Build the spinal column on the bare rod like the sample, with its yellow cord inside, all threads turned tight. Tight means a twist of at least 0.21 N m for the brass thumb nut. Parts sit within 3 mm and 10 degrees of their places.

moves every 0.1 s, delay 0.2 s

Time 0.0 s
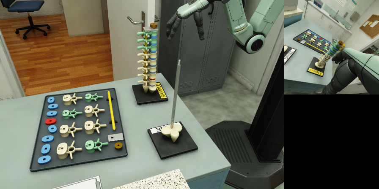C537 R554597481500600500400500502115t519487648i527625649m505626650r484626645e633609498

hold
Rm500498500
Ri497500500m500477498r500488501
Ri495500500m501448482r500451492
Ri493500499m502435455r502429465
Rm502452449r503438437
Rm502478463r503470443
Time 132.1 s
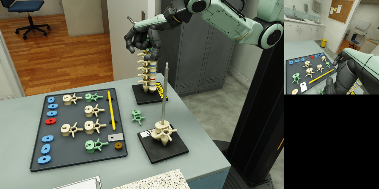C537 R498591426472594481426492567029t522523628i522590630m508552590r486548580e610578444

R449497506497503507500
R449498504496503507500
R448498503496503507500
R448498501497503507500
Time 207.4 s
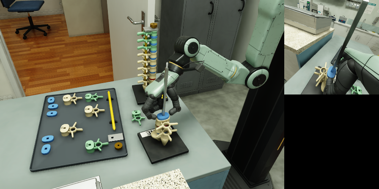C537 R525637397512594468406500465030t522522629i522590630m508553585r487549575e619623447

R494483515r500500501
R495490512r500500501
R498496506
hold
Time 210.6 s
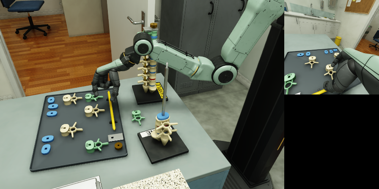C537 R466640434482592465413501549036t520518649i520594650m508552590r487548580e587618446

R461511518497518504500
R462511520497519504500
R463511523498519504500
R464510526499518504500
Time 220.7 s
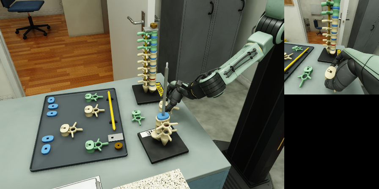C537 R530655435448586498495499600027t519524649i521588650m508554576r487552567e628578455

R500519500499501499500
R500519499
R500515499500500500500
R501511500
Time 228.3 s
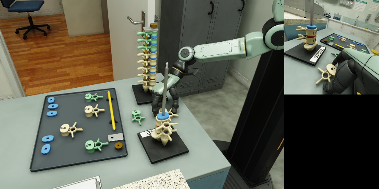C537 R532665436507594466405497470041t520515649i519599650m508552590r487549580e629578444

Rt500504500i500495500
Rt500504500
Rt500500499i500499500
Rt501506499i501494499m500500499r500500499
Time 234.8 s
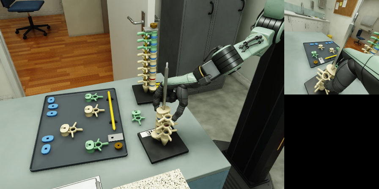C537 R527630396476594475423497563034t520520648i519593650m508554576r487551567e627578455

Rt501514499i501487499
Rt500504501i500498501m500499502r500500501
Rt500490502i500512502m500499506r500499504
Rt500475500i500528499m500500507r500497507
Rt500470498m500500507r500498509
Ri501516498m500500507r500498508
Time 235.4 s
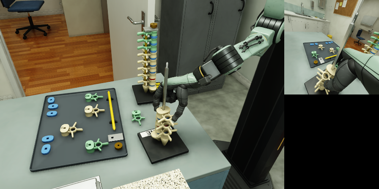C537 R527629395476594475423497563036t520519650i519596651m508553578r487551568e627578455

Rt500487498i501507498m500499506r500500506
hold
Rm500499502
hold
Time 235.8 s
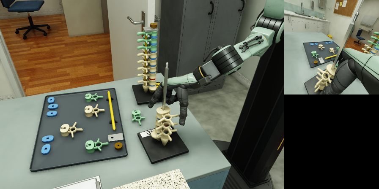C537 R527630395476594475423497563079t520489648i520622650m508553587r487548578e627578455

R502495502t500503501i500497500
R506485507t500507501i500494500
R509474511t500510501i500491500
R511466514t500511500i500493499
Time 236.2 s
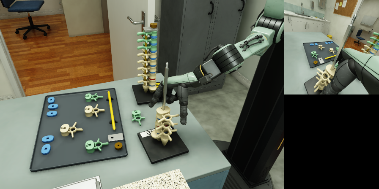C537 R528626397476594475423497563075t520490648i520616651m508552589r487549580e628578457

R509458511t500510500i500493499
R505452505t499510500i499492500
R496453506501498500500t500510500i500490496
R486459515502494500500t500510496i500489490
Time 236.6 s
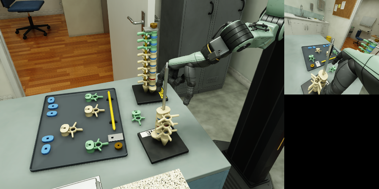C537 R532611401476594475423497563059t520502649i520608650m508552589r487549580e631577460

R477467522502492501500t500511489i501490485
R470476525502492501500t501511484i501493486
R465482525502492501500
R459485522502491502500t502505490i501498495
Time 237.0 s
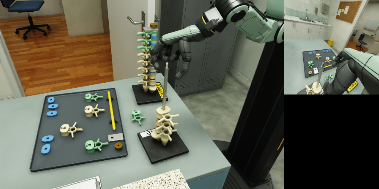C537 R524594408477594475417495556038t520516642i520593638m508552589r487549580e630577456

R455487518503491502500
R452489514502492502500
R450490510501492503500t501501499
R449491505501492503500
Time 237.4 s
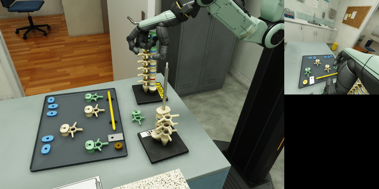C537 R506587418480595475410492543029t522522630i522590631m508552589r487549580e620578448

R449492501501493502500t500500499
R448492497500494502500
R448493494500494503500
R449494492500495503500
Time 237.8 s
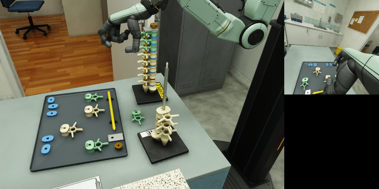C537 R483583420480594473406489532029t522523629i522590630m508552589r487549580e601577444

R450495490500495502500
R450495489499495502500
R449494487499496502500
R449495486499496502500
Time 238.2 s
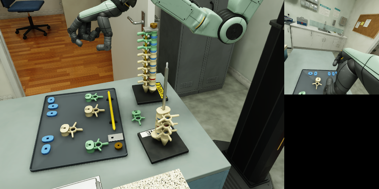C537 R458580416480594471403487522029t522523628i522590630m508552589r487549580e576569441

R450495485499496502500
R451494485500496502500
R452494485500496502500
R454495486499497502500
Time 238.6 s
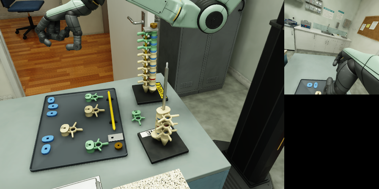C537 R435578411481593469402485516029t522523628i522590630m508552589r487549580e557557439

R459495487499498502500
R469496490500498502500
R480497492
R491499495
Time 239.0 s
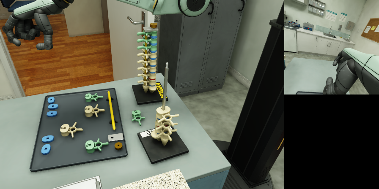C537 R417575406481593468402484511029t522523628i522590630m508552589r487549580e542543437

hold
hold
hold
hold
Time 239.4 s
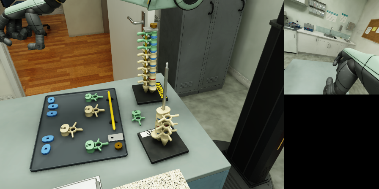C537 R415575405480593468402483511029t522523628i522590630m508552589r487549580e540541436

hold
R500501499
hold
hold
hold
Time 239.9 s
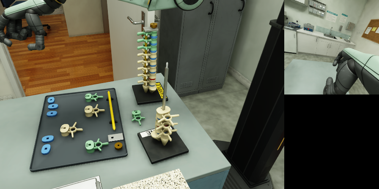C537 R415575405480593468402483511029t522523628i522590630m508552589r487549580e540541436

R500501500
R500504500e500504500
R500508500e500508500
R500511500e500512500
R500514499e500515500
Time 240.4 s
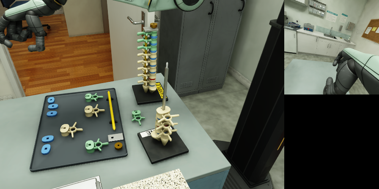C537 R415576405480593468402483511029t522523628i522590630m508552589r487549580e540541436

R500517500e500518500
R500520500e500520500
R500524500e501521500
R500526500e501521500
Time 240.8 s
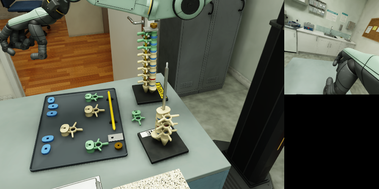C537 R415584405480593468402483511029t522523628i522590630m508552589r487549580e540548436

R500523500e501521500
R501520500e500521500
R501519500e500520500
R500519500e500519500
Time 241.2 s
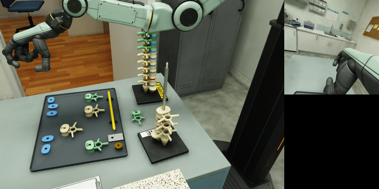C537 R415594405480593468402483511029t522523628i522590630m508552589r487549580e541557436

R500519500e500519500
R500519500e500519500
R500519500e500519500
R500518500e500519500
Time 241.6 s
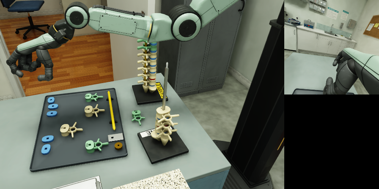C537 R415604405480593468402483511029t522523628i522590630m508552589r487549580e541568436

R500518500e500519500
R500518500e500519500
R500519500e500519500
R500520500e500520500
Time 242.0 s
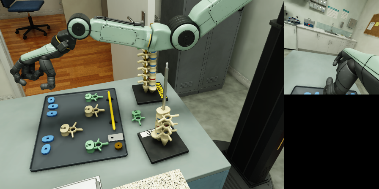C537 R415612405480593468402483511029t522523628i522590630m508552589r487549580e541575436

R500520500e500520500
R500519500e500520500
R500520500e500520500
R500520500e500520500
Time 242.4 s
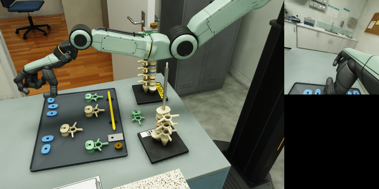C537 R415622405480593468402483511029t522523628i522590630m508552589r487549580e541586436

R500520500e500520500
R500519500e500520500
R500520500e500520500
R500520500e500520500
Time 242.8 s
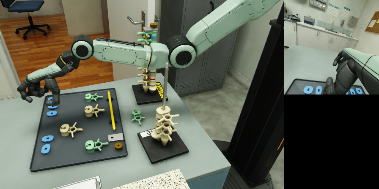C537 R415631405480593468402483511029t522523628i522590630m508552589r487549580e541595436

R501520500e500521500
R501520500e500521500
R500520500e500520500
R500520500e500520500
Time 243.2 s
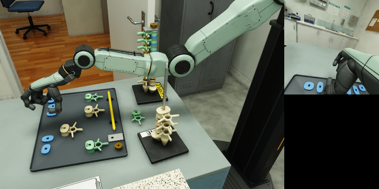C537 R415640405480593468402483511029t522523628i522590630m508552589r487549580e541604436

R500519500e500520500
R500520500e500520500
R500520500e500520500
R500519500e500520500
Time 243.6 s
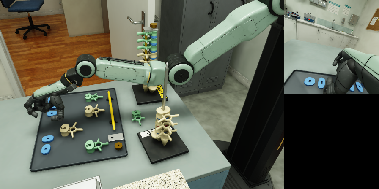C537 R415648405480593468402483511029t522523628i522590630m508552589r487549580e541611436

R500518500e500520500
R500516500e500520500
R500513500e499518500
R500510500e500512500
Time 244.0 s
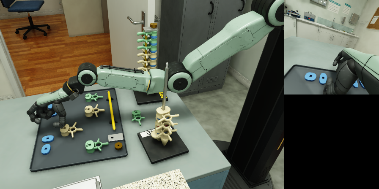C537 R415657405480593468402483511029t522523628i522590630m508552589r487549580e541622436

R500506500e500506500
hold
hold
hold
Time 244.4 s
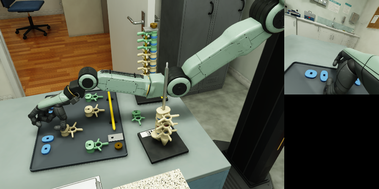C537 R415660405480593468402483511029t522523628i522590630m508552589r487549580e540626436

hold
R491505495
R482510491
R480511489
R482512490
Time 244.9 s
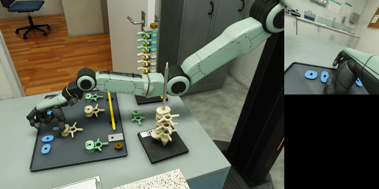C537 R412661403480593468402483511029t522523628i522590630m508552589r487549580e539624436

R489511494
R497510497
R505507496
R513504494
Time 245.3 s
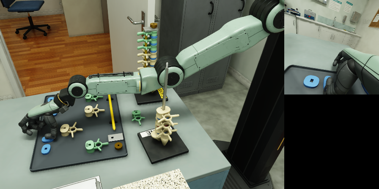C537 R406667400481593468402483511029t522523628i522590630m508552589r487549580e532612433

R518504492t499499501
R520504491
R520504491t499498502
R519504491
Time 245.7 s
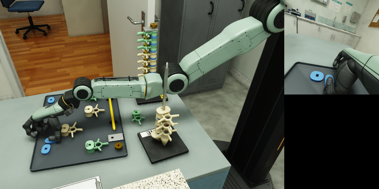C537 R411667397480593468402483511028t522524628i522590630m508552589r487549580e536619432

R519504491
R520505491t499497501
R520505491
R520505491t499496501
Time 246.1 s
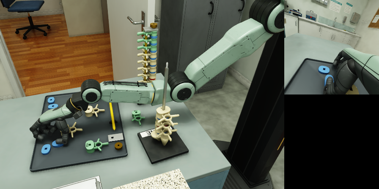C537 R420667393480593468402483511027t522525628i522590630m508552589r487549580e545630431

R517501492
R513496494
R509491498500497499500t499497501
R507488503500493497500t499500500
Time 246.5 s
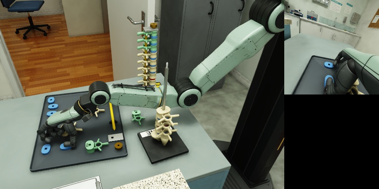C537 R427666390480593468402483511030t522522629i522590630m508552589r487549580e550635430

R506491507500490494500t500502500
R506495508500488493500t501502499
R507497507500487493500
R508498507500488493500
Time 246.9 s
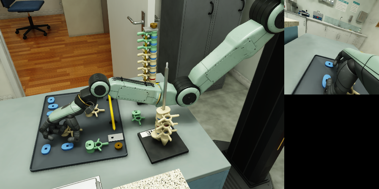C537 R431662392489594467401489500030t521522629i522590630m508552589r487549580e549634432

R506498507500490494500
R504498505500492495500
R503499503500495497500
hold
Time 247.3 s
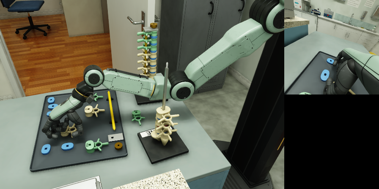C537 R434662395504594466402498483029t522523629i522590630m508552589r487549580e544630436

hold
R502506492500501499500
R503511485
R503515487500501500500
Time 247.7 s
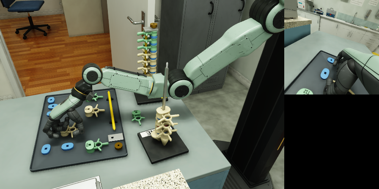C537 R435662394507594466402500480029t522523629i522590630m508552589r487549580e543629436

R502516492
R501513497500501500500
R500509500
R500505500
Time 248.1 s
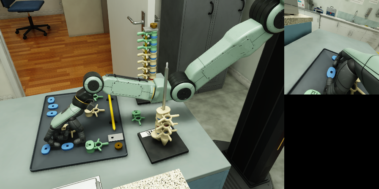C537 R436669390507594466402501482029t522523629i522590630m508552589r487549580e545630434

hold
R500501500
hold
Rt500501500i500498500
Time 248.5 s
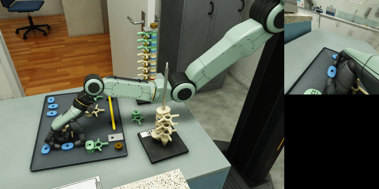C537 R436670390507594466402500482029t522523629i522590630m508552589r487549580e545630434

Rt500505500i500495500
hold
Ri500495500
Rt500501500i500500501
Ri500498500m500500499r500500499
R500500500t500502499i500497499m500500496r500500496
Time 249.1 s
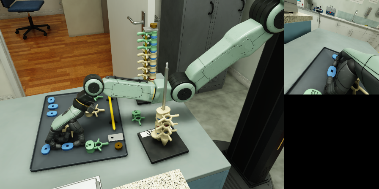C537 R436670390507594466402500482023t522526629i522586630m508552589r487549580e545630434

R500497500
R500493500t500503499i500496499m500500496r500500496
R500488500t500502500i500498500m500500496r500500497
R500485500r500501497
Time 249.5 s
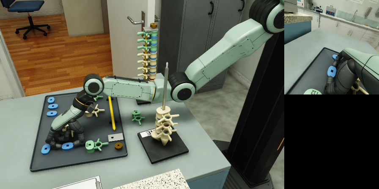C537 R436669390507594466402501482022t522527628i522585630m508552586r487549576e545630434

R500484500
R499484500
R500490500
hold
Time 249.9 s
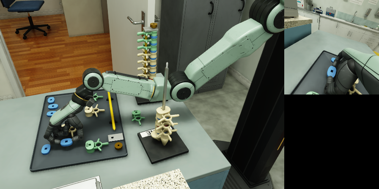C537 R436663390507594466402500482022t522527629i522585631m508552582r487550573e544629434

hold
hold
R500499500
R500496500e500496500
R500491500e500492500
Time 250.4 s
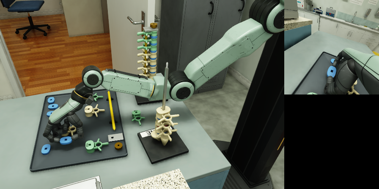C537 R436661390507594466402501482022t522527629i522585631m508552582r487550573e544629434

R500487500e500487500
R500484500e500483500
R500480500e500481500
R500477500e500480500
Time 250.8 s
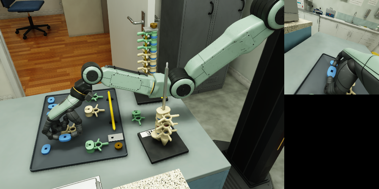C537 R436656390507594466402500482022t522527629i522585631m508552582r487550573e543625434

R500476500e500480500
R500479500e500480500
R500480500e500480500
R500480500e500480500
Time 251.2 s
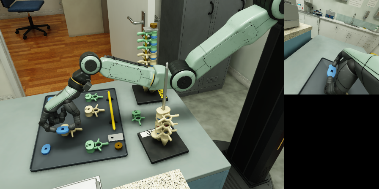C537 R436645390507594466402500482022t522527629i522585631m508552582r487550573e543614434

R500481500e501481500
R500481500e501481500
R500482500e501481500
R500480500e500481500
